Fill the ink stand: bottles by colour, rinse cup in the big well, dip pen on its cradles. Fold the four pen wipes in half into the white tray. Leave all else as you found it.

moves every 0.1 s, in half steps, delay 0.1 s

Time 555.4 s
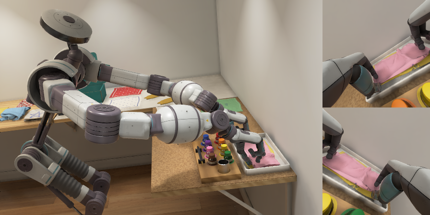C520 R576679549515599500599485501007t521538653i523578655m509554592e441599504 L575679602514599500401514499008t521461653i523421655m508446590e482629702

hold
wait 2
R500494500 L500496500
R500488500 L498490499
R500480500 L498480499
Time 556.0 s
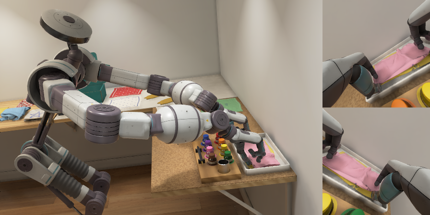C520 R576678549515599500599485501009t521538653i523579655m509554593e441599504 L575679602514599500401514499008t521462653i523422655m508446593e482629702

R497476501 L497472501
R497466503501500503500 L498466504499500502500
R498458505 L498460505e507476508
R500450511500500504500 L498452510500500504500
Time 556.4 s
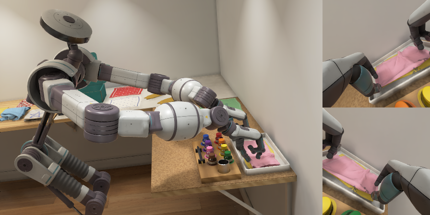C520 R576675550515599500599485501009t521538653i523579655m509554593e440597503 L575674602515599500401515499008t521462653i523422655m508446593e483627703

R499446517499498508500 L498442514499500506500
R499440526500498511500e516470509 L497440525500500511500
R498440539500500509500e520468514 L500442539500498511500
R499458561499500506500 L501458562
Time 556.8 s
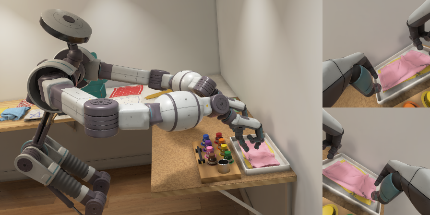C520 R575663553510600501600490502009t521538653i523579655m509554593e442592504 L574662605510600500401510499008t521462653i523422655m508446593e484622706

R499478581500500504500 L500478579500500504500
R496498591 L498500591e494506581
R499500594499500502500e537496530 L500500592e491502584
R497502593e539492535 L500500592e487504582
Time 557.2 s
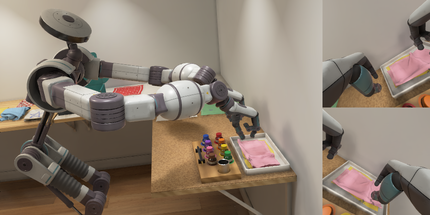C520 R575657568506600501600494502009t521538653i523579655m509554593e447590508 L574657620506600500400506498008t521462653i523422655m508446593e484620718

R497498593499500502500e540494538 L498500591e484504580
R495500594e540500538 L497502593501500503500e480504579
R499500594e541500540 L497500593e479502576
R499500594e542500543 L499500594e475504574
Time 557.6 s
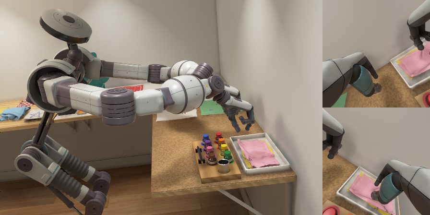C520 R574657587505600500600495502009t521538653i523579655m509554593e455589515 L573657639506600500400506498008t521462653i523422655m508446593e481621735

R497502593501500503500e540500547 L499502594499500502500e473502574
R497500595e541500549 L499500594e472498571
R497500593e541500551 L497500593499500502500e473494569
R497500595499498502500e540500553 L497502593
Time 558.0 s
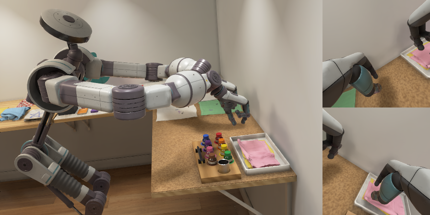C520 R574657606504600501600496501009t521538653i523579655m509554593e464589525 L573657659505600500400505498008t521462653i523422655m508446593e475621751

R497500593e542500558 L497500593501500503500
R497500593e538500557 L500500592
R497502593e538502561 L500500592
R497500593e538500566 L497500593499500502500
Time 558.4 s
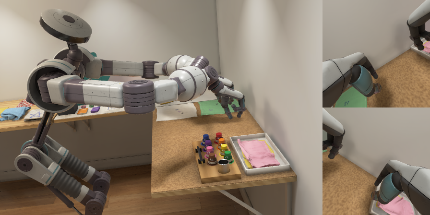C520 R574657626503600500600497502009t521538653i523579655m509554593e472589536 L573657678504600500400504498008t521462653i523422655m508446593e469620764

R497500593499500502500e536500567 L497500593
R497502593e533502568 L497502593
R497500593e533502572 L499500594499500502500
R497498593502500501500e531500573 L499500594
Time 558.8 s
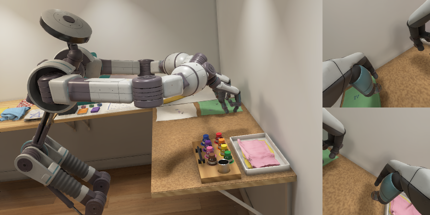C520 R573657642502600500600498502009t521538653i523579655m509554593e480589550 L572657694503600500400503498008t521462653i523422655m508446593e461619776

R497502595e528502574 L497502593501500503500
R497500593500500500500e526502578 L498498591
R497502593499500502500e525504581 L497500593
R497500593e522502582 L499500594
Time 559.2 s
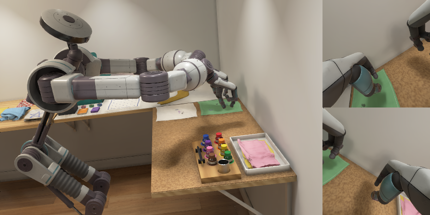C520 R573657664502600500600498502009t521538653i523579655m509554593e486589565 L572657716502600500400502498008t521462653i523422655m508446593e454617786

R497500593e517504580 L497502593499500502500
R496500592e513504578 L498500591
R496500591500500500500e511502582 L497500589
R497504584e509504578 L497502584
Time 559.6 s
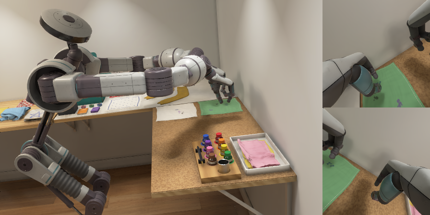C520 R573657683501600500600499502009t521538653i523579655m509554593e489590582 L572657735501600500400501498008t521462653i523422655m508446593e446615794

R498500578500500500500e507502573 L499500576
R497500569e504502565 L499500570499498502500
R498500563500500500500 L499500561
R499500552 L500498553
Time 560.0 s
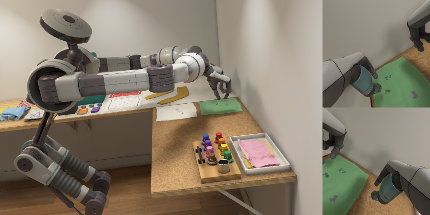C520 R572657698500600500600500502009t521538653i523579655m509554593e491591597 L571658750501600499400501498008t521462653i523422655m508446593e440614799

R499502546 L499502546502500501500
R499500537 L499500537
R499498530 L499498530
R500498520500500500500 L501498522
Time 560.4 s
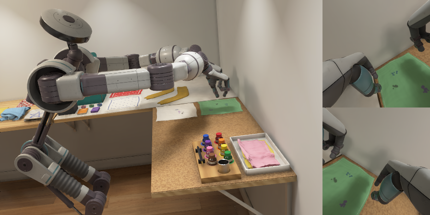C520 R572658710500600500600500502009t521538653i523579655m509554593e491592607 L571658761500600500400500498008t521462653i523422655m508446593e438613801

R500500515 L501500513
R501500507 L499500506
R501500503
hold
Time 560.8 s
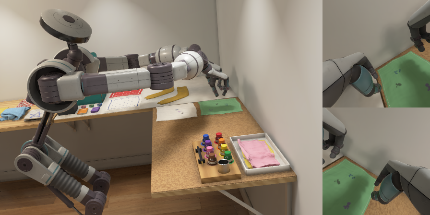C520 R572658713500600500600500502009t521538653i523579655m509554593e490592611 L571658765500600500400500498008t521462653i523422655m508446593e437613802

hold
R500504500t500497500i499503500 L503506499500502500500t500503500i500497500
R501510498500498500500t500493500i499506500e501498498 L503510499t500507500i499493500
R501516498t500490500i499509500 L504516500500504500500t500510500i499490500
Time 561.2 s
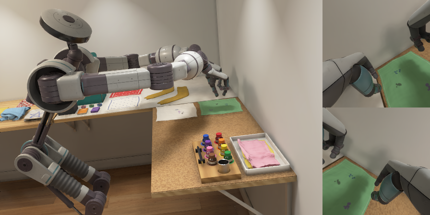C520 R572658713500600500600500502010t521536653i523580655m509554593e490592611 L571658764500600500400500498010t521464653i523420655m508446593e437613802

R502520496500496500500i499508500 L504520502500506500500
R502526496500496500500t500495500 L504526500500506500500t500505500i499495500
R504530495500496500500 L504530500500508500500
R503532497502496501500 L507532499500508500500
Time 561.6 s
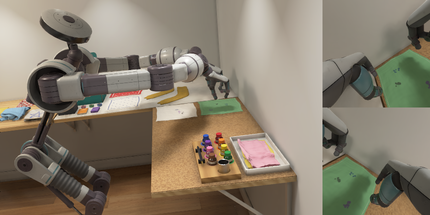C520 R572662712500600500600500505024t521527653i522589655m509555593e490594610 L572662764500600500400500502023t521472653i522411655m508446593e437615802

R504534495503494499500 L507532503500508500500
R502532495501494498500 L506532501501508498500
R502532495500494500500e501512498 L506532501501508498500
R501532498500496500500 L506534501500508500500
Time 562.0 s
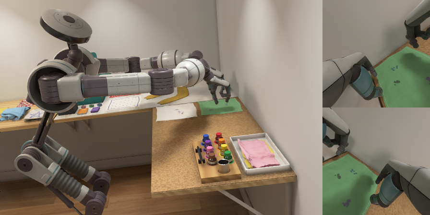C520 R573669711500600500600500509024t521527653i522589655m509555593e490598609 L573669764500600500400500508024t521473653i522411655m508446593e438617800

R503532499500496500500 L506534501500508500500e505506494
R503534499 L505532498
R502532496500498500500 L504530500
R499530497 L500528500500502500500
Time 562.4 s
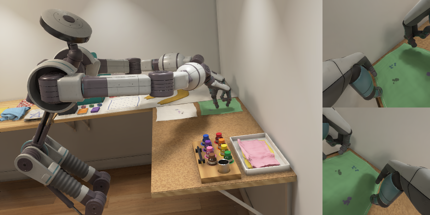C520 R573675711500600500599500511024t521527653i522589655m509555593e490601609 L574675765500600500401500513024t521473653i522411655m508446593e439619799

R501524498 L499524502
R502516501 L499516502
R500510500 L500512500
R500506500 L500506500
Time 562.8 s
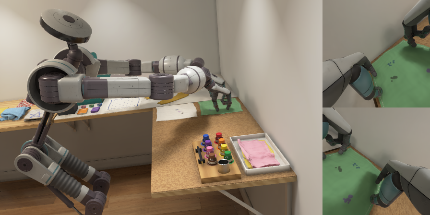C520 R574680711500600500599500511024t521527653i522589655m509555593e489604609 L574680765500600500401500514024t521473653i522411655m508446593e439621798

hold
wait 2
L500502500
R500504500 L500504500
R500508500 L500506500
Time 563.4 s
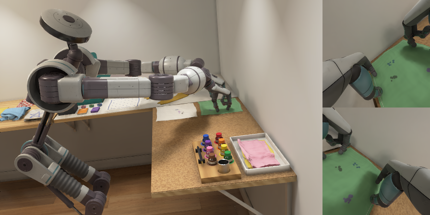C520 R573681711500600500599500511024t521527653i522589655m509555593e489604609 L574681765500600500401500513024t521473653i522411655m508446593e438621798

R500508500 L500508500
R500508500 L500508500
R500506500 L500508500
R500508500 L500506500
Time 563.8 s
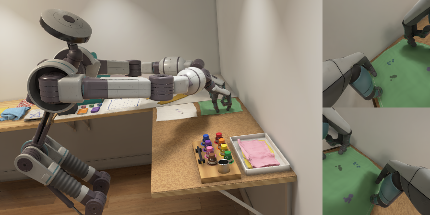C520 R574682711500600500599500511024t521527653i522589655m509555593e489605610 L574682765500600500401500513024t521473653i522411655m508446593e438622798

R500506500 L500508500
R500508500
R500510500 L500510500
hold
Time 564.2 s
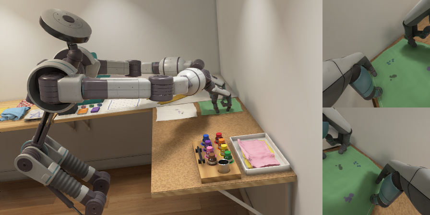C520 R573683711500600500599500511024t521527653i522589655m509555593e489606610 L574683765500600500401500513024t521473653i522411655m508446593e439622798

Lt501501500
R502508501500500500500
Rt501498500
hold
Lt501501500
hold
Rt501503500i501496500 Lt500497500i500503500
Rt501505500i501494500 Lt500496500i500505500
hold
Ri501493500 Lt501495500i501506500
